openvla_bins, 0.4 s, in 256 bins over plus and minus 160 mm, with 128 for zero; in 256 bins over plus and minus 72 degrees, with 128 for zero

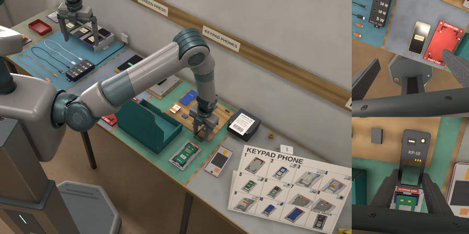R 117 85 1534, -5 63 78, 79 50 -36, 48. L -423 -345 1457, -5 63 77, 99 16 -6, 128. Base. Camera 1279, 5 -63 -77

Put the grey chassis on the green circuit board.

87 168 92 128 128 128 92 128 128 128 128 128 128 255 128 128 128
